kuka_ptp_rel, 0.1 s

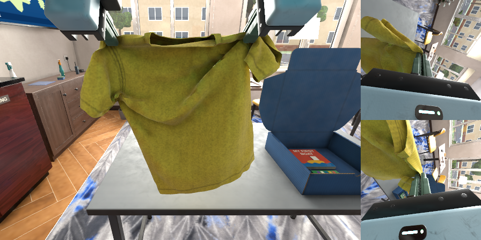R joints 157 28 -74 95 69 -95 -27, 578 -124 474, 85 0 -53, 53 1 85, 4. L joints 157 28 -75 95 -111 95 -26, 582 123 469, 85 1 -53, 53 0 85, 3. Torso joints 304. Base. Head 0 24. Camera 236 -1 460, 91 0 -41, 0 -100 0

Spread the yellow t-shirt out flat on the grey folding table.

R: PTP_REL {A1 0.05, A2 0.11, A3 0.06, A4 0.17, A5 0.05, A6 -0.06, A7 0.06}
R: GRIP(5.5)
L: PTP_REL {A1 0.09, A2 -0.05, A3 0.03, A4 0.03, A5 0.03, A6 0.08, A7 0.04}
L: GRIP(5.2)
SET_base({forward 0.6, left 0.0, turn_left 0.00})
